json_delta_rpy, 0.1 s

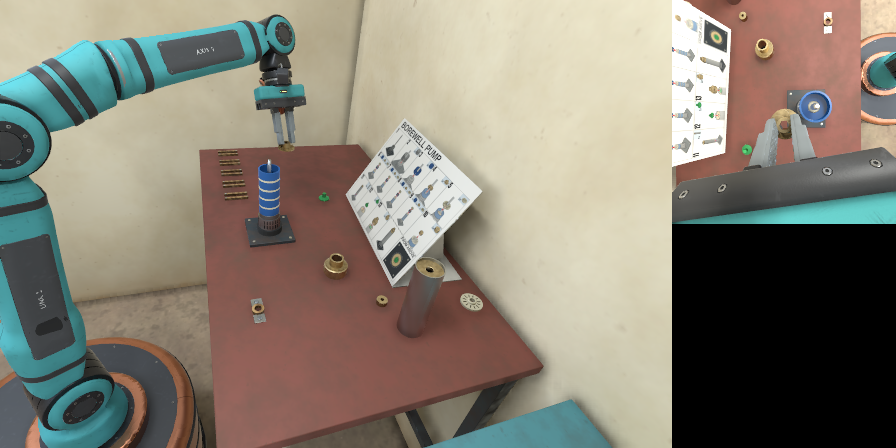R 508 371 259, 19 -36 -91, -89 -46 -1, 18. Camera 559 -475 624, 9 81 -58, 99 -4 11

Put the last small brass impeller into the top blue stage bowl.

{"arm": {"position": {"x": -5.5, "y": -5.7, "z": -1.1}, "grip": 0.12}}
